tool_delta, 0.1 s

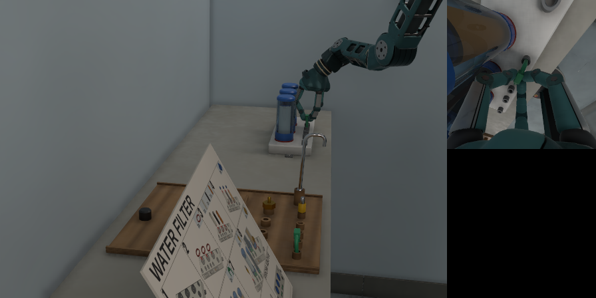R 287 482 1816, -12 99 0, 96 11 -27, 8, tips 0 -16 152, 8 4 148, -10 6 149. Base. Camera 554, 0 31 95, 100 -1 0

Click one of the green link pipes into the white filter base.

R501502517498499500525t500536475i470483472m535479468 B500500500
